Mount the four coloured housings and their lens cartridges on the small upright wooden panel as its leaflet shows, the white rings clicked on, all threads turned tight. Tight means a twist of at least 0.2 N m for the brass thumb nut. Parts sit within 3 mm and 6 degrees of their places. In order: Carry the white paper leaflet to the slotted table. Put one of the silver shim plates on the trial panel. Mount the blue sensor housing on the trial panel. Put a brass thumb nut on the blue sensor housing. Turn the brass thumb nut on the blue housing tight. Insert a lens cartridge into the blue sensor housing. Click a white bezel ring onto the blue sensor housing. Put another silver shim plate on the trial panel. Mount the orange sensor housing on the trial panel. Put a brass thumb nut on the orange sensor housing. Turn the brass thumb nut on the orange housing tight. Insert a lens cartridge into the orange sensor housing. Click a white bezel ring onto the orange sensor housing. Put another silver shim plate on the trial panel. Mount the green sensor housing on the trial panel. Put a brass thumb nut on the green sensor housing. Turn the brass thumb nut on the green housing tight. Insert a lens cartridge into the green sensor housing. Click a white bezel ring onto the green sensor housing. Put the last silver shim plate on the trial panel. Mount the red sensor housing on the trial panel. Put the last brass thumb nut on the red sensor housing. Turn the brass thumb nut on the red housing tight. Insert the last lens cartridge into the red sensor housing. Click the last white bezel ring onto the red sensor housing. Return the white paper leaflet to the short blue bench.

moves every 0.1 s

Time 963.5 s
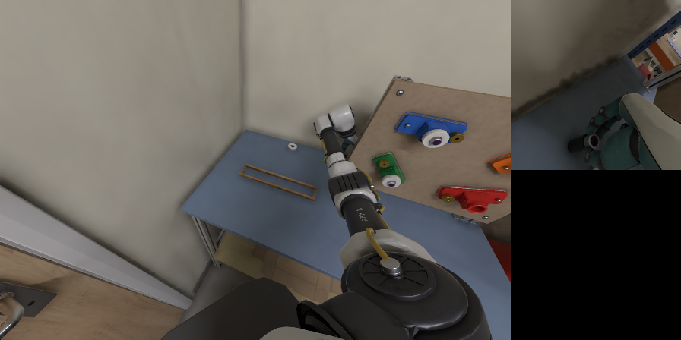C546 R606619395499600493600500492015t515531625i524560626m506561626r490540566l478539560e565585321 E470542

R500498498t500500499i500496499m500494499
Rt500505499i499496499m500497499
Rt501513496i499494497m500495497r500500497l501500498
Rt502522493i498492497m500493496
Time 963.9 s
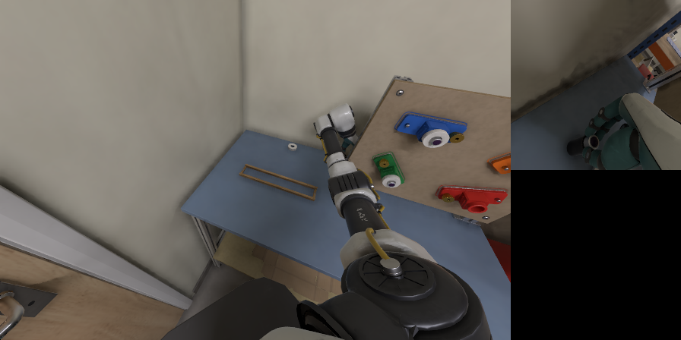C546 R606619395499600493600500492012t515531624i524557626m506559625r490540565l479539559e565585321 E470542

Rt502522492i498490496m499491495r500500497l501500497
Rr500500497l501500497
Rt502520493i498489496r500500497
Rr500500497l500500498
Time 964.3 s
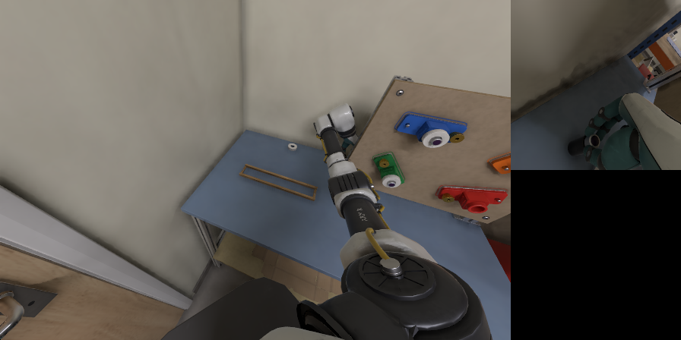C546 R606619395499600493600500492010t515533624i524557626m505559625r490540561l479539556e565585321 E470542

Rm500490496r500500497l500500498
hold
R499496498t503520493r500501497l500501498
R495488500
